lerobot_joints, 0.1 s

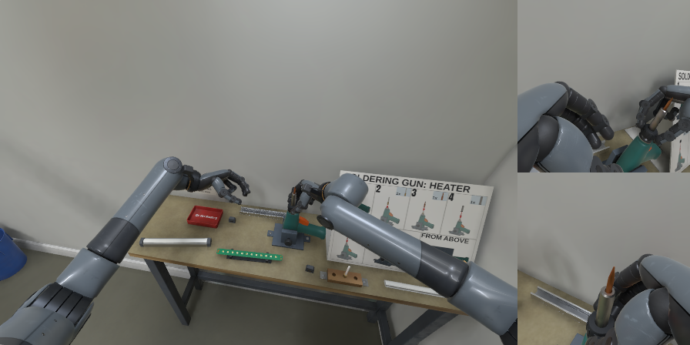R joints 46 39 -58 94 42 -45 66, 646 -3 167, -6 46 -89, 99 13 0, 27, tips 16 25 124, 25 69 125, 6 68 124, -13 42 57. L joints 23 35 -9 88 90 -64 12, 618 159 209, -23 -81 -54, -96 28 -1, 27, tips 17 -25 123, 25 -68 125, 6 -68 124, -13 -41 67. Torso joints 702. Base. Camera 135 16 708, 76 14 -63, 18 -98 0
{"right_j1.pos": 46.1, "right_j2.pos": 39.2, "right_j3.pos": -57.8, "right_j4.pos": 93.6, "right_j5.pos": 42.2, "right_j6.pos": -45.2, "right_j7.pos": 65.9, "right_grip.pos": 28, "right_thumb_x.pos": 15.9, "right_thumb_y.pos": 25.4, "right_thumb_z.pos": 123.5, "right_index_x.pos": 25.5, "right_index_y.pos": 68.6, "right_index_z.pos": 125.1, "right_middle_x.pos": 5.6, "right_middle_y.pos": 68.2, "right_middle_z.pos": 123.9, "right_ring_x.pos": -13.5, "right_ring_y.pos": 42.2, "right_ring_z.pos": 57.0, "left_j1.pos": 23.0, "left_j2.pos": 35.5, "left_j3.pos": -8.8, "left_j4.pos": 88.2, "left_j5.pos": 90.3, "left_j6.pos": -63.9, "left_j7.pos": 11.7, "left_grip.pos": 28, "left_thumb_x.pos": 16.9, "left_thumb_y.pos": -24.8, "left_thumb_z.pos": 123.2, "left_index_x.pos": 25.5, "left_index_y.pos": -68.3, "left_index_z.pos": 124.5, "left_middle_x.pos": 5.6, "left_middle_y.pos": -68.5, "left_middle_z.pos": 124.2, "left_ring_x.pos": -13.1, "left_ring_y.pos": -40.6, "left_ring_z.pos": 66.7, "t1.pos": 702.2, "forward.pos": 0.0, "left.pos": 0.0, "turn_left.pos": 0.0}

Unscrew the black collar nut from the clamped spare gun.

{"right_j1.pos": 41.3, "right_j2.pos": 33.7, "right_j3.pos": -56.1, "right_j4.pos": 95.9, "right_j5.pos": 20.4, "right_j6.pos": -57.5, "right_j7.pos": 90.2, "right_grip.pos": 31, "right_thumb_x.pos": 15.9, "right_thumb_y.pos": 23.4, "right_thumb_z.pos": 123.5, "right_index_x.pos": 25.5, "right_index_y.pos": 70.6, "right_index_z.pos": 125.1, "right_middle_x.pos": 5.6, "right_middle_y.pos": 71.2, "right_middle_z.pos": 123.9, "right_ring_x.pos": -13.4, "right_ring_y.pos": 42.2, "right_ring_z.pos": 56.9, "left_j1.pos": 23.0, "left_j2.pos": 35.5, "left_j3.pos": -8.8, "left_j4.pos": 88.1, "left_j5.pos": 90.3, "left_j6.pos": -63.9, "left_j7.pos": 11.7, "left_grip.pos": 28, "left_thumb_x.pos": 17.0, "left_thumb_y.pos": -25.4, "left_thumb_z.pos": 123.4, "left_index_x.pos": 25.4, "left_index_y.pos": -68.5, "left_index_z.pos": 124.6, "left_middle_x.pos": 5.6, "left_middle_y.pos": -68.7, "left_middle_z.pos": 124.3, "left_ring_x.pos": -13.2, "left_ring_y.pos": -40.6, "left_ring_z.pos": 67.3, "t1.pos": 701.6, "forward.pos": 0.0, "left.pos": 0.0, "turn_left.pos": 0.0}
